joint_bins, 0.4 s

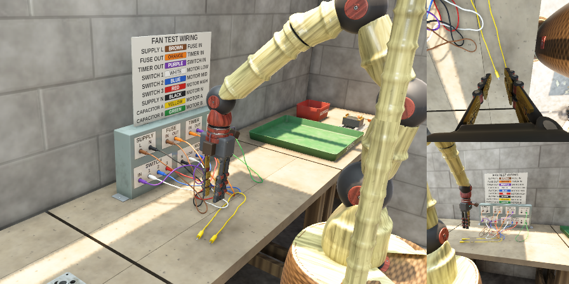R joints -8 -12 34 112 4 45 -85, 435 70 136, 1 5 -100, -100 1 -1, 34. Torso joints 129. Base. Camera -177 928 681, 55 -76 -35, -80 -60 4

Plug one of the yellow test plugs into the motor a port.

116 128 140 139 129 106 99 65 128 128 128 128
